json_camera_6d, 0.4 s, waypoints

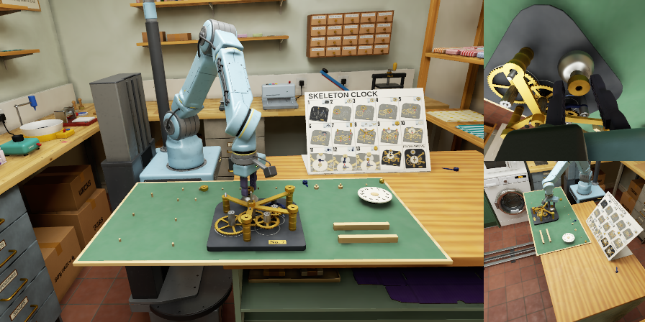R 11 82 868, 4 92 38, 56 -34 75, 32. Base. Camera 482, -5 -92 -38
{"arm": {"position": [0.011, 0.082, 0.868], "rotation": [-0.825, -0.183, 0.534, 0.563, -0.337, 0.755], "gripper": 0.032}, "base": [0.000, 0.000, 0.000]}

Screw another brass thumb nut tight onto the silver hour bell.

{"arm": {"position": [0.027, 0.082, 0.865], "rotation": [-0.934, 0.175, -0.310, -0.353, -0.340, 0.872], "gripper": 0.032}, "base": [0.000, 0.000, 0.000]}
